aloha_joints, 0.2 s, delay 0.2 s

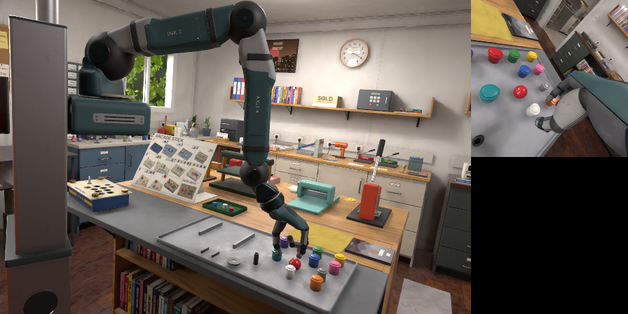R joints 40 67 110 -34 0, 449 -307 82, 0 1 -100, 76 -65 -1, 24, tips 15 20 124, 16 74 125, 6 44 74. Torso joints 860. Base. Camera -138 -836 452, 58 80 -16, 82 -57 9
[0.699, 1.168, 1.922, -0.587, 0.006, 0.25, 0.015, 0.020, 0.124, 0.016, 0.074, 0.125, 0.006, 0.044, 0.074, 0.860, 0.000, 0.000, 0.000]

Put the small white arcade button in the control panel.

[0.709, 1.223, 1.867, -0.593, -0.004, 0.25, 0.014, 0.020, 0.125, 0.016, 0.074, 0.125, 0.006, 0.044, 0.074, 0.860, 0.000, 0.000, 0.000]
